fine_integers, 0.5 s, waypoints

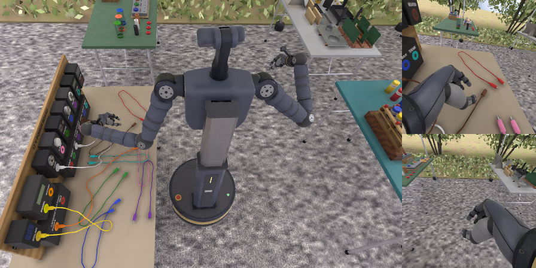R 407 -397 1117, 18 50 -85, 94 -34 0, 13, tips 15 27 124, 16 67 126, 6 43 74, -10 40 66, -22 39 60. L 198 540 873, 20 -68 -70, -96 -27 0, 14, tips 15 -27 124, 15 -67 126, 6 -43 74, -10 -40 66, -21 -39 60. Base. Camera -717 177 2057, 56 -9 -82, -8 -100 6
40708,-39745,111657,-22555,-15768,-6489,1310,1513,2718,12393,1556,6735,12576,610,4321,7440,-1011,4001,6645,-2166,3929,6009,19841,54004,87278,20223,-15308,8508,1357,1517,-2666,12445,1522,-6729,12561,609,-4317,7399,-982,-4016,6594,-2130,-3915,5977,0,0,0

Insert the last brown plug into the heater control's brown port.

40640,-39828,111723,-22562,-15774,-6477,1296,1522,2709,12394,1561,6715,12497,604,4321,7449,-1020,4007,6623,-2143,3930,6013,22078,51823,82878,19235,-16338,7970,1333,1523,-2540,12403,1521,-6631,12497,569,-4354,7370,-986,-4010,6577,-2077,-3926,5924,-3,1,8
